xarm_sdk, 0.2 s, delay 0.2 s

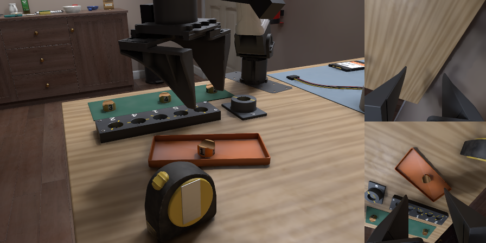R 375 -66 899, -2 -1 -100, 91 41 -2, 75. L 395 295 911, -1 -2 -100, -5 100 -2, 75. Camera 615 268 1035, -47 -79 -40, -85 53 -4
right.set_servo_cartesian([375.4, -66.3, 899.0, -178.6, 0.0, 114.3])
right.set_gripper_position(850)
left.set_servo_cartesian([395.5, 294.5, 911.3, -179.1, -0.8, -177.0])
left.set_gripper_position(850)

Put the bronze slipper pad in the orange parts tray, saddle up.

finish()
